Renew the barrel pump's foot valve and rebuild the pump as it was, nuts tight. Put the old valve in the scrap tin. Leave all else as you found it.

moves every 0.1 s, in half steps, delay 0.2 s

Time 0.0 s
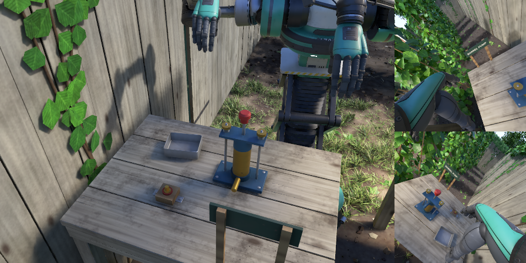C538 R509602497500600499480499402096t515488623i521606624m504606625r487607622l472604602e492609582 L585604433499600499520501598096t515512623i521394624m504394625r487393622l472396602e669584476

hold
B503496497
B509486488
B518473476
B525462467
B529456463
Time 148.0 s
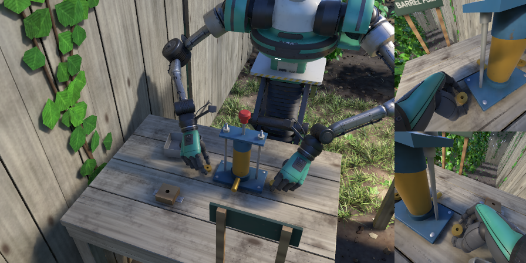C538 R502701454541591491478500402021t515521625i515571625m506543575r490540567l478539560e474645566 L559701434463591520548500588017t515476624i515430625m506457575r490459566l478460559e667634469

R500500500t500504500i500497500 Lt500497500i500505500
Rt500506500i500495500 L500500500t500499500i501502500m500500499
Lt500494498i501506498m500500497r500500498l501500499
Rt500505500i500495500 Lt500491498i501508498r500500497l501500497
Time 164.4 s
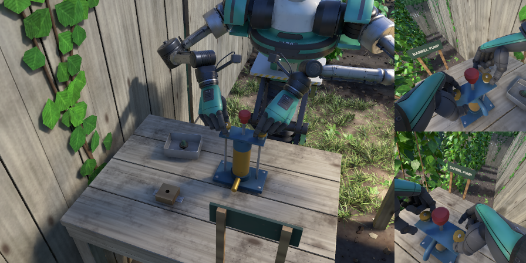C538 R521651446542591491478501402028t511515625i515571625m507544574r490541566l478539560e473637547 L542651446463591520548500588021t515477624i515426626m506457574r490460566l478461560e658617459

R455500528t498499500 L534498462
R441498517 L551500469i500499500
R434500510t498499500i499492499 L559498471t493496500
R448500478i498485499 L554496504t490490499
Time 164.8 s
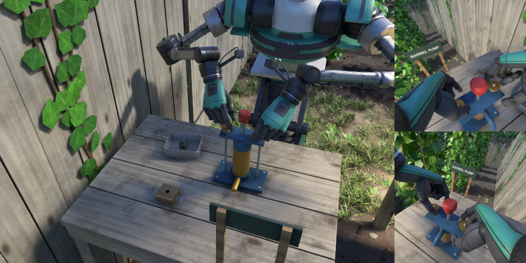C538 R521651454542590491479500402022t517523624i517578626m507544574r490541566l478539560e470636555 L541651437463591521548499588023t522481625i515429625m506457574r490460566l478461560e656617459

R477500444i499491499 L539498547t493489499
R515500448i499499500 L503502550t499497500
R545498472 L467500536t501501500
R556500486i500502500 L448500533
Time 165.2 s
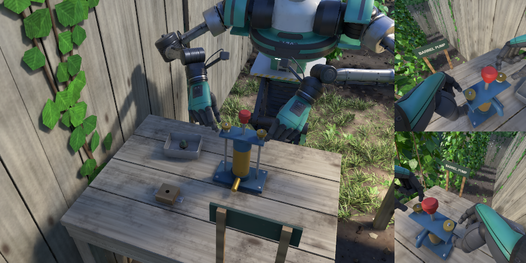C538 R511651450542591491478500402019t515522624i515569625m507544574r490541566l478539560e469635554 L552650439463591520547500588019t514477624i515429625m506457574r490460566l478461560e666616462

R564502494t509502501 L437498535i501502501
R556504527t519505503i500501500 L440502501i502510500
R544504557t527508504 L464500453
R501502546e477484554 L507500445i500501500
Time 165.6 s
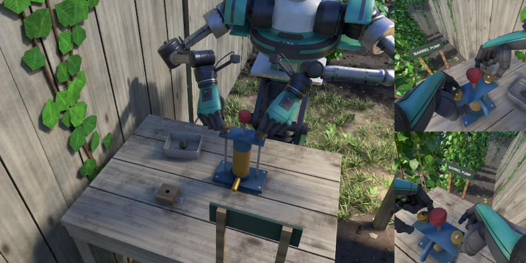C538 R518651446540591491478500402025t494517621i515571625m507544574r490541566l478539560e472637547 L542651445463591520547500588022t515478624i515425625m506457574r490460566l478461560e658618459

R462498525t501501500 L539498458
R440498516t496499499 L551498469
R431500515 L553498465t492497500
R437500509i495492499 L539502473t488493500
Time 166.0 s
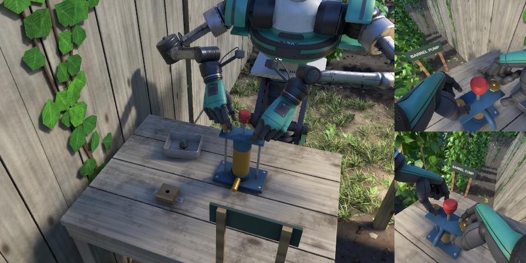C538 R521651454542590491480500402021t519524625i519576626m507544574r490541566l478539560e469634556 L543651436462590521548500588024t526482625i515429626m506457574r490460566l478461560e658617459

R471502508t499499500i498484498 L508504491t491492499
R492500502i499494499 Lt498498500
Ri499500500
Ri500502500 Lt501501500
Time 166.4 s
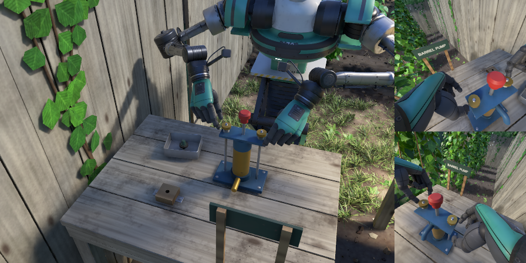C538 R512652456541591491478500402019t516523624i515571625m507544574r490541566l478539560e467632561 L548651432463591520548500588020t515478625i515429626m506457574r490460566l478461560e662617461

hold
Ri500501500 L500500500
R503500499 L502500501
R503498499
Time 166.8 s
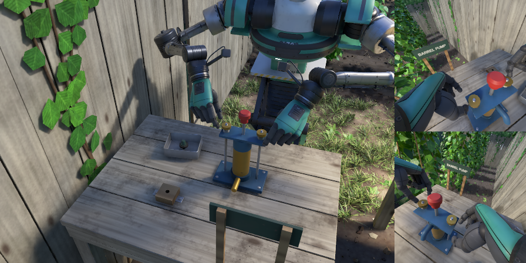C538 R512651456541591491478500402020t515522624i515571625m507544574r490541566l478539560e467632561 L549651432463591520548500588020t515478625i515429626m506457574r490460566l478461560e662617461

hold
hold
hold
R493484503t500494500i500506500 L507480497t501505500i500495500
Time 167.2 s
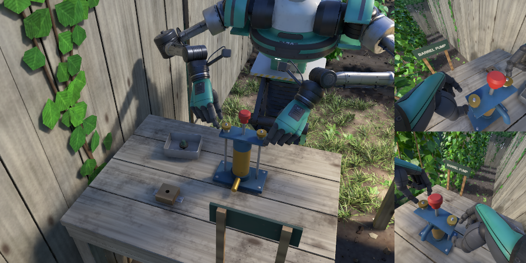C538 R513651456541591491478500402020t515522624i515572625m507544574r490541566l478539560e467632560 L549651432463591520548500588020t515478625i515429626m506457574r490460566l478461560e662617461

R486464507t500488500i500512500 L517458496t501510500i500489500
R476440515501504506500t500484500i500516500 L534438503498496496500t500515500i500485500
R469424523502508511500t500487500i500512500 L549424513495492490500t500514500i500487500
R464416529505512515500 L558418521494488487500t500509500
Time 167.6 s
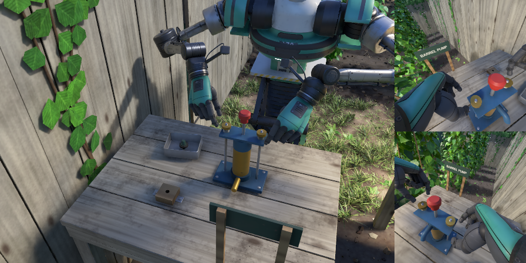C538 R510646457541591491478500403032t515514624i515580625m507544574r490541566l478539560e466629561 L552645432463591520547500588030t515484625i515421626m506457574r490460566l478461560e665613461

R463418531506514516500 L560420525494486484500
R469430525505512515500 L554432523494488484500
R475446520504510512500 L541448517496492488500
R482466512503506509500 L527466510498494492500
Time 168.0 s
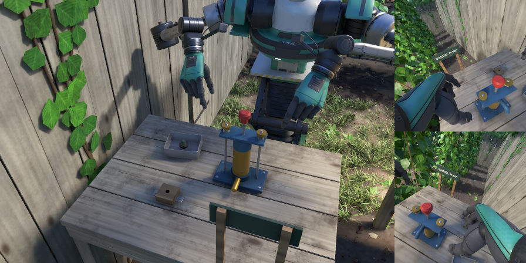C538 R503631462531595490470500405047t515504624i515589625m507544574r490541566l478539560e464623560 L563630435469594513540500592047t515496625i515411626m506457574r490460566l478461560e670607463

R491480506 L517478506499496494500
R496492502502502501500
hold
hold
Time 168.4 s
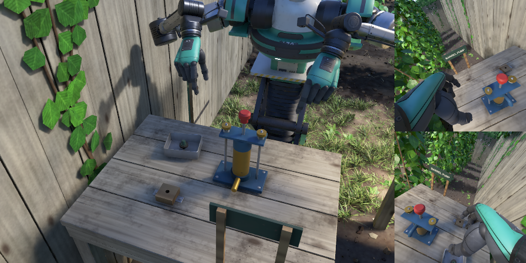C538 R499623465524597491465500406047t515504624i515589625m507544574r490541566l478539560e463620559 L570622438475596509535500594047t515496625i515411626m506457574r490460566l478461560e672602464

hold
R500498500
L499498502
L496498502
hold
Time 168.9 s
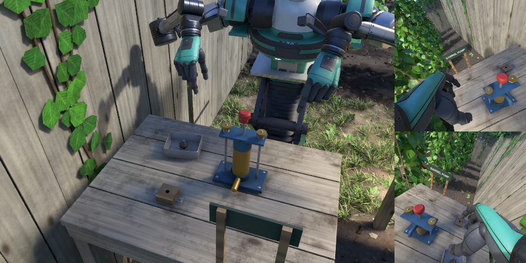C538 R499622465524597491464500407047t515504624i515589625m507544574r490541566l478539560e463619559 L570622438475596509535500594047t515496625i515411626m506457574r490460566l478461560e672602464

hold
hold
hold
hold
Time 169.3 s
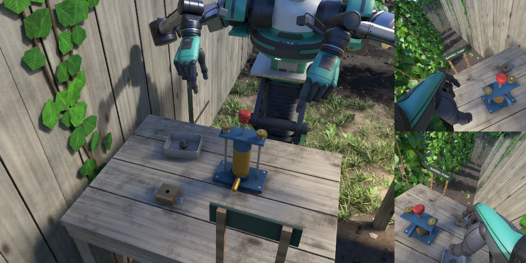C538 R499622465524597491464500407047t515504624i515589625m507544574r490541566l478539560e463619559 L569622438475596509535500594047t515496625i515411626m506457574r490460566l478461560e671602463

hold
hold
hold
hold
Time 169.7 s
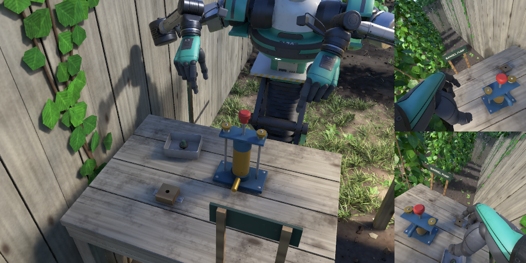C538 R499622465524597491464500407047t515504624i515589625m507544574r490541566l478539560e463619559 L569622438475596509535500594047t515496625i515411626m506457574r490460566l478461560e671602463

hold
hold
hold
hold
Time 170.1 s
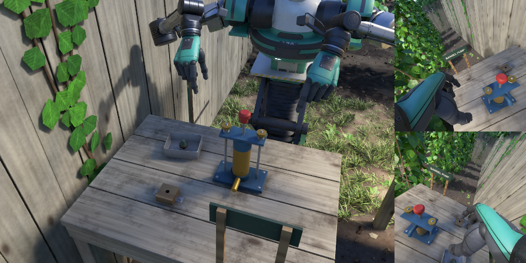C538 R499622465524597491464500407047t515504624i515589625m507544574r490541566l478539560e463619559 L569622438475596509535500594047t515496625i515411626m506457574r490460566l478461560e671602463

done
